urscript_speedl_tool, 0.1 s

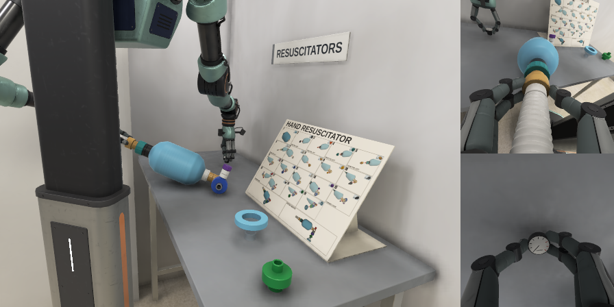R 0 353 1273, -1 100 0, 38 0 -93, 23, tips 0 -20 143, 12 20 146, -12 20 146. L -372 244 1037, 87 48 -9, 1 -21 -98, 31, tips 0 24 144, 12 -25 146, -12 -24 145. Base. Camera 396, 1 25 97, 100 -4 0

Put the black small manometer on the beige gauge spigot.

speedl(in_tool([-0.006, 0.134, -0.072, 0.07, -0.14, -0.33]), a=5) # right
rq_move(238) # right
set_thumb([0.000, 0.000, 0.000]) # right
set_index([0.000, 0.000, 0.000]) # right
set_middle([0.000, 0.000, 0.000]) # right
speedl(in_tool([0.000, 0.000, 0.000, 0.00, 0.00, 0.00]), a=5) # left
rq_move(221) # left
set_thumb([0.000, 0.000, 0.000]) # left
set_index([0.000, 0.000, 0.000]) # left
set_middle([0.000, 0.000, 0.000]) # left
set_base([0.000, 0.000, 0.00])
